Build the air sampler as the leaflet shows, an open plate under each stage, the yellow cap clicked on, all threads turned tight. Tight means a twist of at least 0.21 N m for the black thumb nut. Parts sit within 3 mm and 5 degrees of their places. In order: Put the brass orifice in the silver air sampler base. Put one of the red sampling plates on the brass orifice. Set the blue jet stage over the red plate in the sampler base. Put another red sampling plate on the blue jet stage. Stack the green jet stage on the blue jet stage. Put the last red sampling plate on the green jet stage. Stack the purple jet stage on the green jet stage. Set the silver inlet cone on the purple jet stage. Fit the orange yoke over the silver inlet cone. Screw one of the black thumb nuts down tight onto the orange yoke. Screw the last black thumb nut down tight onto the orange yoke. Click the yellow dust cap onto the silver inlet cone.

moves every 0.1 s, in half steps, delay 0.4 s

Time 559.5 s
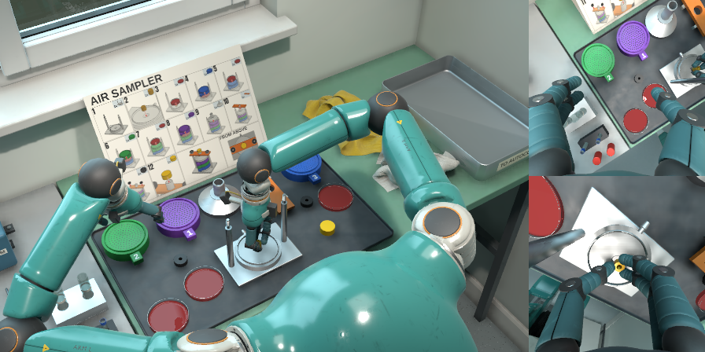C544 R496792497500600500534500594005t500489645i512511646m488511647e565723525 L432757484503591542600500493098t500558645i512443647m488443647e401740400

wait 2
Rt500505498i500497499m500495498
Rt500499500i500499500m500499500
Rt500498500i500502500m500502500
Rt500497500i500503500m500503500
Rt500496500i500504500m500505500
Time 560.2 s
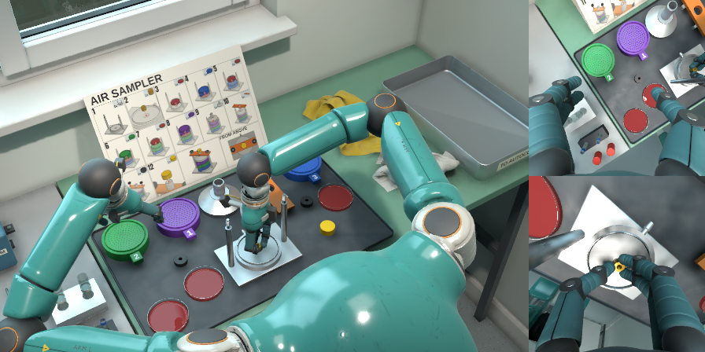C544 R496793497500600500534500594005t500489645i512511647m488511647e564724525 L432757484503591542600500493098t500558645i512443647m488443647e401740400

Rt500494500i500506500m500506500
R500500500t500494500i500506500m500506500
Rt500494500i500506500m500505500
Ri500505500m500504500
Rt500499500i500501500m500501500
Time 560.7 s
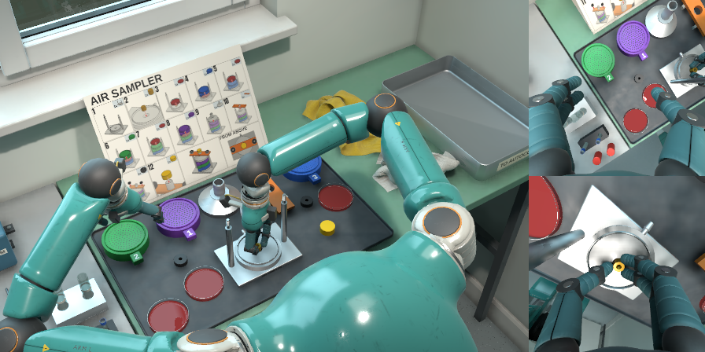C544 R496793497500600500534500594012t500485645i512514646m488515646e564724525 L432757484503591542600500493098t500558645i512443647m488443647e401740400

Rt500502500i500499500m500498500
Rt500506498i500495499m500495499
Rt500509497i500492498m500492498
Rt500500501i500499500m500500501
Rm500502501
R500488500t500495502 L508508498496500502500
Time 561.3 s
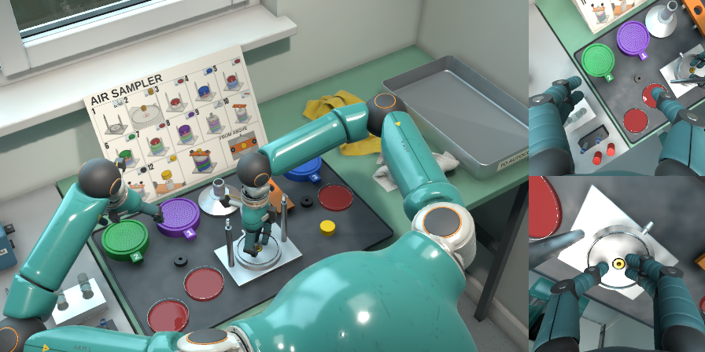C544 R496793497500600500534500594019t500482645i512518646m488517646e564724525 L432757484503591542600500493098t500558645i512443647m488443647e401740400

R500464500i500502501 L525524496490502506500
R501436505 L545542494483504509500
R504414512 L562560490477506512500e512498547
R509404524503500502500t500492500i500508500m500509500 L572570489474508512500e516486556
R516408540509498505500t500484500i500517500m500517500 L577574488473508510500e520486561
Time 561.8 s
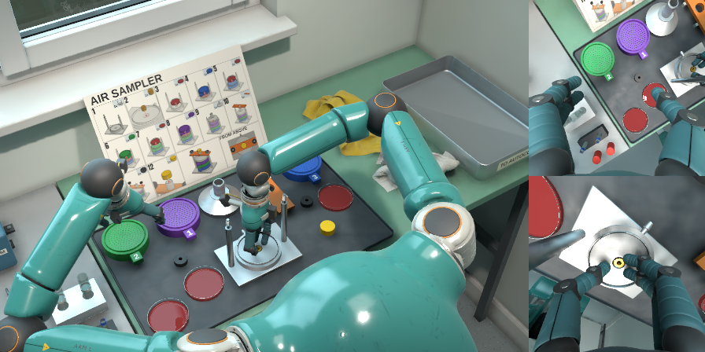C544 R496790497500600500534500594018t500482646i512517646m488517647e565722525 L434759483502592539600502492098t500558645i512443647m488443647e402740402

R525432559516496512500t500476500i500524500m500524500 L577576488472510504500e522492560
R533462578524494519500t500473500i500528500m500528500 L575574487473512498500e526508555
R539490591527494521500t500472500i500529500m500529500 L570570488474512494500
R540506596527492521500t500471500i500529500m500529500 L557564490476510493500
R539512598524492519500t500481499i500520499m500520499 L541552494484506495500
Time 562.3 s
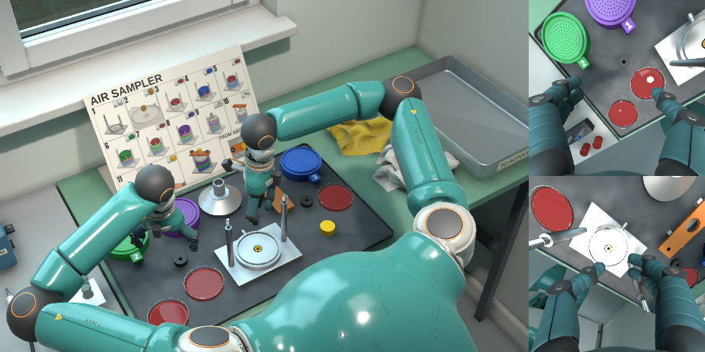C544 R499768506495600506532495595046t500468646i512531647m488530647e573711524 L453778480495598517598508484098t500558645i512443647m488443647e406738417

R541514599520494514500t500489499e583510489 L524538495492504498500
R540514601508494507500e563508488 L511524497
R538514604492492498500e539510493 L504514500
R537516606481492489500 L500510500
R537514606478490487500
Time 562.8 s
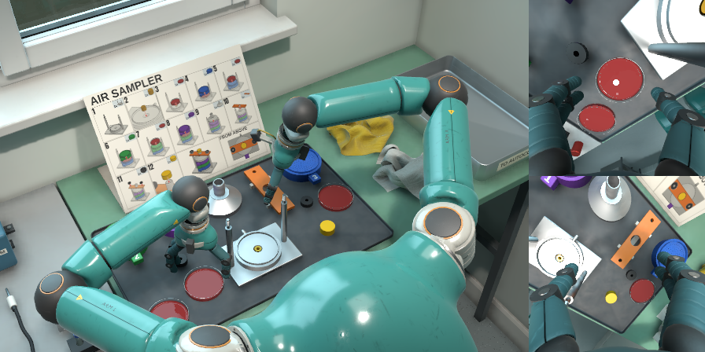C544 R509768532477593527529480594116t500433646i512566647m488566647e597713523 L466793477500600500597500475098t500558645i512443647m488443647e413745427

R533516589479492488500
R526522566485494491500 L500500500
R513518540491496492500
R506510517
hold
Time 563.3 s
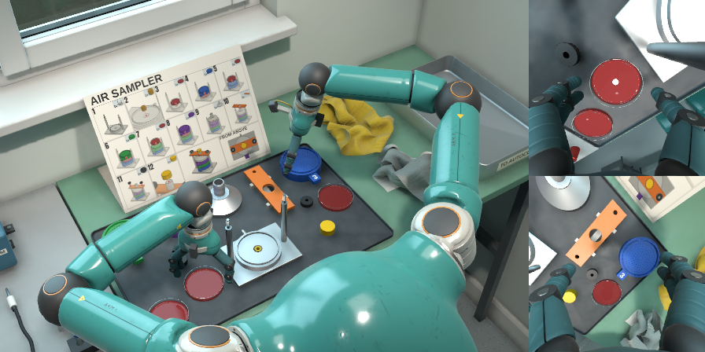C544 R519772558483598511520492598119t500431645i512567646m488567647e599717524 L467795477500600500597500475098t500558645i512443647m488443647e413747427

L500500500
hold
R503510507500498500500 L498508499
R508528518497498498500 L498518496
R510546529495498497500 L497526493t500492500i500505500m500505500
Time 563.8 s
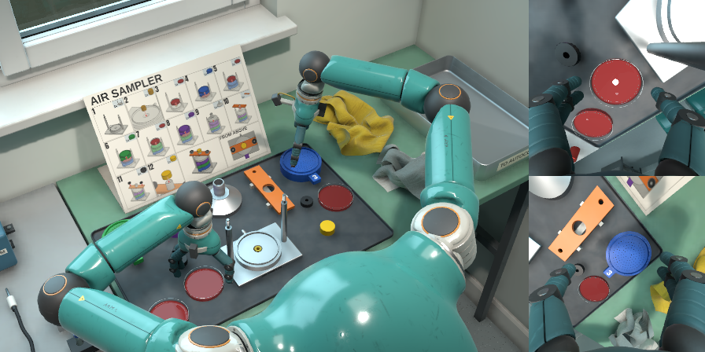C544 R521775564486599507518496598119t500431645i512567646m488567647e596718525 L467795477500600500597500475098t500558645i512443647m488443647e413747427

R512558535493498496500 L499526497
R510556529495498497500 L500520500i500505500m500505500
R506544517 L500510500t500498500i500505500m500505500
R502526508e495506501 Li500505500m500505500
R501514503 Li500505500m500505500
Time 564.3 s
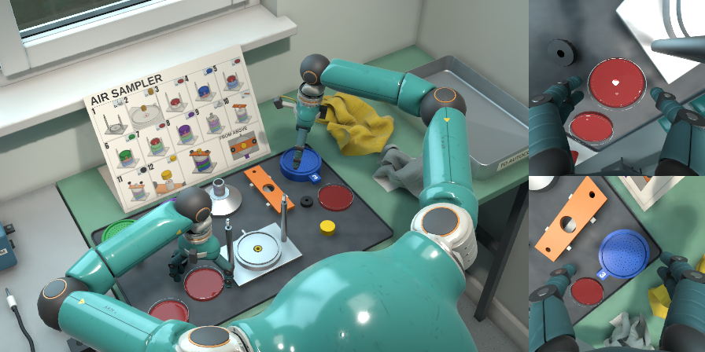C544 R523783569488599503517499599119t500431645i512567646m488567647e593723526 L467800476500600500597500475090t500553645i512446646m488446646e413749425

R500506500 Lt500503500i500501500m500505500
Lt500499500i500501500m500501500
R500502500 Lt500494500i500504500m500503500
Lt500489500i500507500m500505500
Lt500488500i500508500m500507500
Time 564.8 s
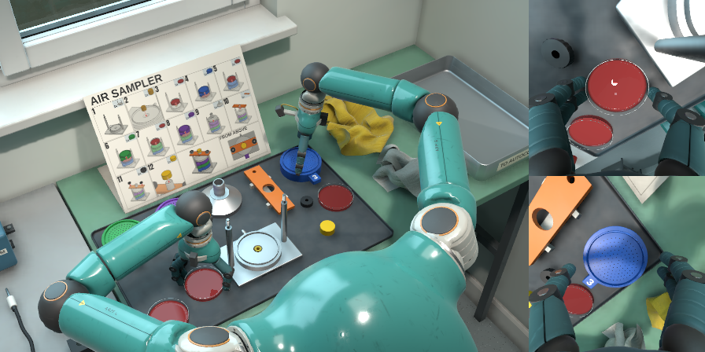C544 R524790571488599502516500599119t500431645i512567646m488567647e591726526 L467801476500600500597500475085t500553645i512451646m488452646e413750425

Lt500488500i500510500m500509500
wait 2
L500476500
L500450500
L500422500e494444510
L501406498e494422510
L501396498e497408510
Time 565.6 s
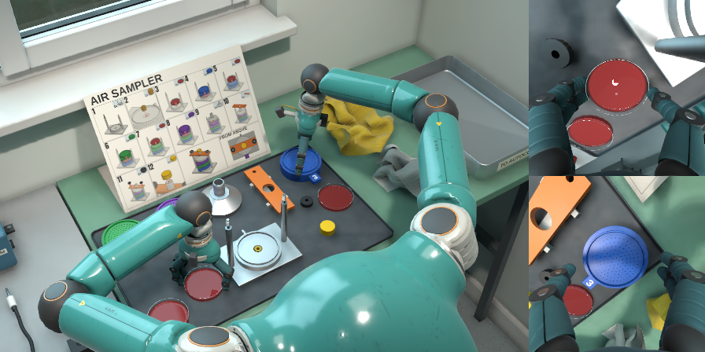C544 R524791572488599502516500599119t500431645i512567646m488567647e591726526 L467801476500600500597500475082t500551645i512452646m488453646e413749425

L500392500e501408505
L502394501e505410503
L507392504e511412504
L519400511e522416513
L535408523e536420526
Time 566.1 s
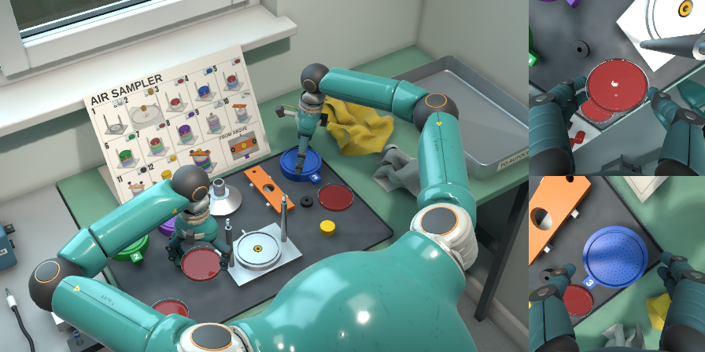C544 R524791572488599502516500599119t500431645i512567646m488567647e591726526 L467778476500600500597500475082t500551645i512452646m488453647e411729427

L558440539e550446549
L577472555
L587488561
L587494561
L576520552
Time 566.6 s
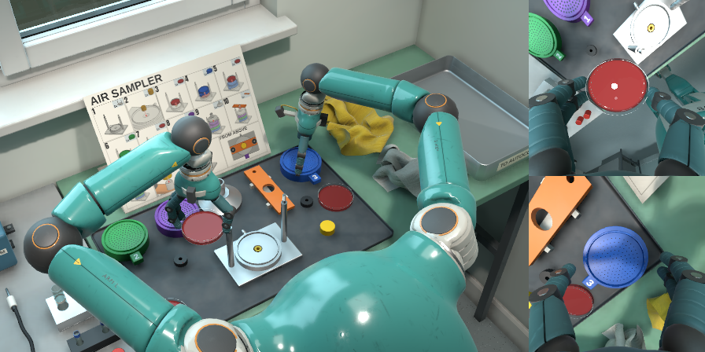C544 R524791571488599502516500599119t500431645i512567646m488567647e591726526 L474750481500600500597500475082t500551645i512452646m488453647e419708433

L561552543
L536582526
L513600510
L501608503
L500606500
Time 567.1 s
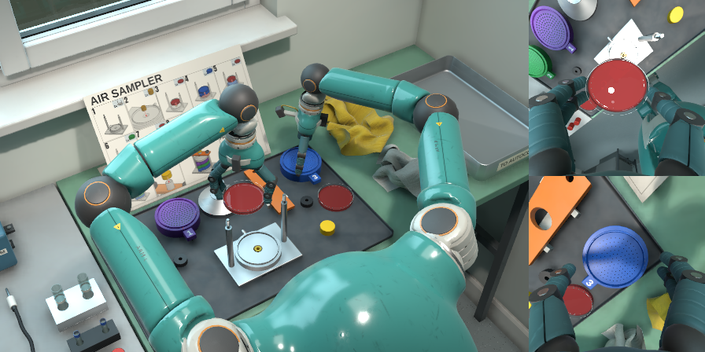C544 R524790571488599502516500599119t500431645i512567646m488567647e591726526 L495754496500600499597500475082t500551645i512452646m488453647e437709451

L500596500
L500582500
L498560499
L498538499
L500520500
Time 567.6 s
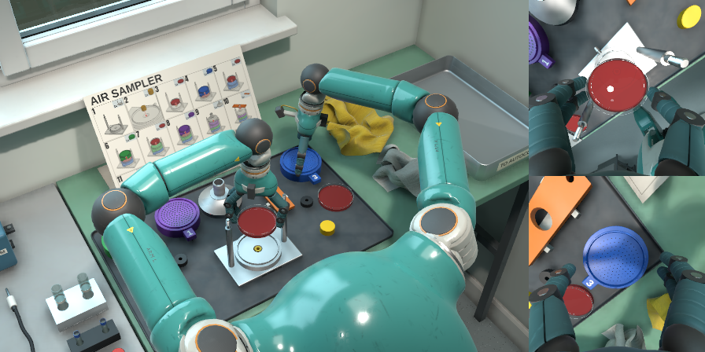C544 R524790571488599502516500599119t500431645i512567646m488567647e591726526 L496779497500600500597500475082t500551645i512452646m488453647e437724453

L502510501
L500504500
L500502500e500494500
L500502500
hold
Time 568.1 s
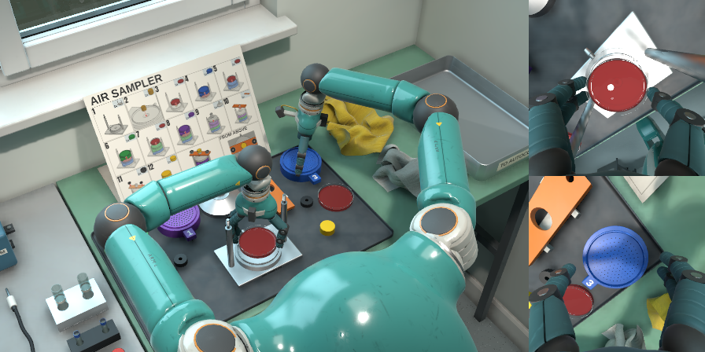C544 R524790571488599502516500599119t500431645i512567646m488567647e591726526 L496791497500600500597500475082t500551645i512452646m488453647e436730453

hold
hold
L498508499
L498514499
L497514501
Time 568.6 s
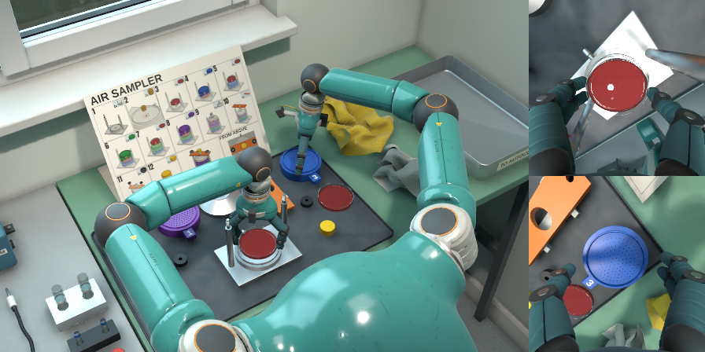C544 R524791571488599502516500599119t500431645i512567646m488567647e591726526 L496791497500600500597500475082t500551645i512452646m488453647e436729453

L499512502
L500510500
L500508500
hold
L500504500
hold
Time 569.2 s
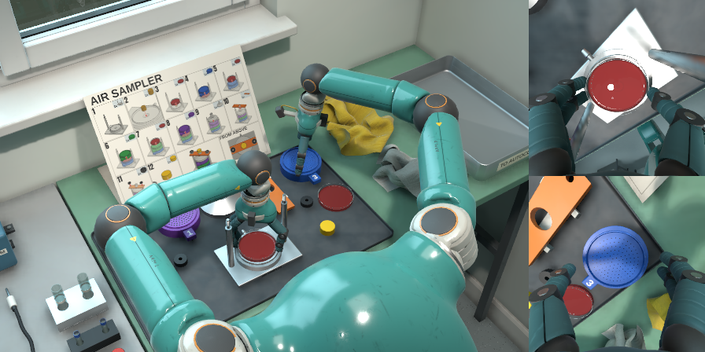C544 R524791571488599502516500599119t500431645i512567646m488567647e591726526 L496794497500600500597500475082t500551645i512452646m488453647e436731453

hold
L500500500
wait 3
R497516498 Lt500493500i500506500m500505500
R496530495t500505500i500495500m500496500 Lt500499500i500501500m500501500
R498538496t500506500m500495500 Lt500501500i500499500m500499500
R500530500i500495500m500495500 Lt500502500i500497500m500497500
R502520501t500503500i500495500m500495500 Lt500503500i500496500m500496500
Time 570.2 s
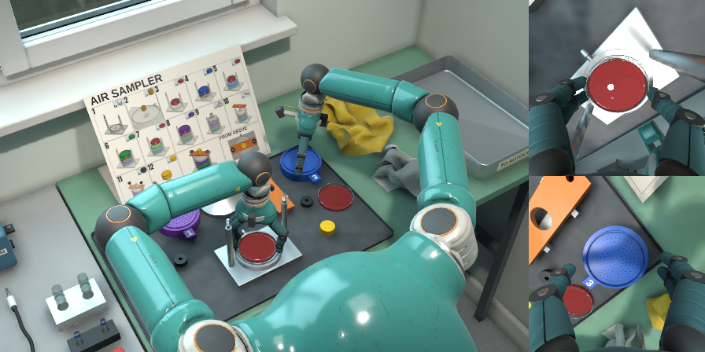C544 R524791571488599502516500599119t500431645i512567646m488567647e591727526 L496795497500600500597500475082t500551645i512452646m488453646e436731453

Ri500495500m500495500 Lt500505500i500494500m500494500
Rt500502500i500495500m500495500 Lt500504500i500496500
Rt500503500i500495500m500495500 Lt500501500m500497500
Rt500502501i500497501m500498501
Rt500510502i500492501m500493501
